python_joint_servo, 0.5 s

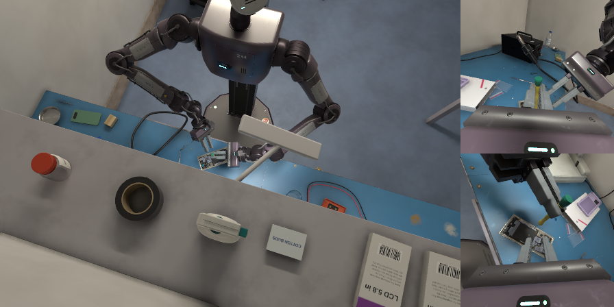R joints 57 56 -102 128 -12 -43 44, 396 -42 99, 51 44 -74, 85 -38 37, 22. L joints 14 45 -41 105 -35 13 39, 439 -1 145, 23 -94 -27, -95 -27 13, 8. Torso joints 746. Base. Camera 782 179 1459, -27 -8 -96, -29 96 0
right.servo_j([0.998, 0.973, -1.772, 2.228, -0.208, -0.754, 0.776])
right.gripper.move(0.022)
left.servo_j([0.241, 0.779, -0.720, 1.838, -0.618, 0.233, 0.683])
left.gripper.move(0.008)
torso.move(0.746)
base.move(0.000, 0.000, 0.000)

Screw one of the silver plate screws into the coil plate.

right.servo_j([0.593, 1.065, -1.804, 2.147, 0.650, -0.299, 0.618])
left.servo_j([0.322, 0.710, -0.813, 1.707, -0.649, 0.328, 0.474])
left.gripper.move(0.000)
